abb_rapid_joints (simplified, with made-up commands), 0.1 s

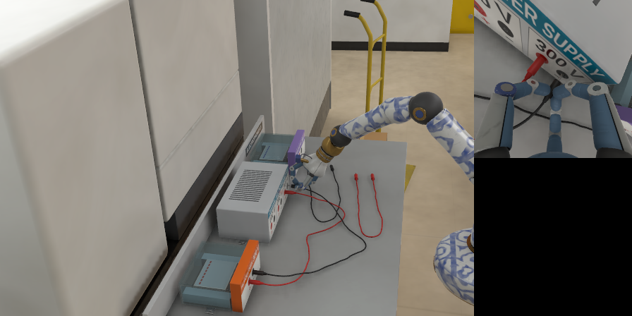R joints 20 40 -2 86 48 28 20, 703 -171 43, 61 11 -79, 18 -98 1, 6, tips 0 -13 133, 8 4 128, -6 9 133. Torso joints 509. Base. Camera 325 1571 1109, 28 -84 -47, -96 -28 -7
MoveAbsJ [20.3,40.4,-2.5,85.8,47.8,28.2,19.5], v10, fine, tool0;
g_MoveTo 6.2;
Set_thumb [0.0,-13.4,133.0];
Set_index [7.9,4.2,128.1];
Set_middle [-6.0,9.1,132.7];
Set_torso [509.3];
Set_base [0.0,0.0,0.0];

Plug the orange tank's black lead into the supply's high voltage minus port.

MoveAbsJ [20.0,40.6,-2.8,85.3,47.5,28.5,20.1], v20, fine, tool0;
g_MoveTo 0.0;
Set_thumb [0.0,-3.4,125.9];
Set_index [7.9,5.0,130.8];
Set_middle [2.8,-2.1,121.9];
Set_base [0.1,0.0,0.0];
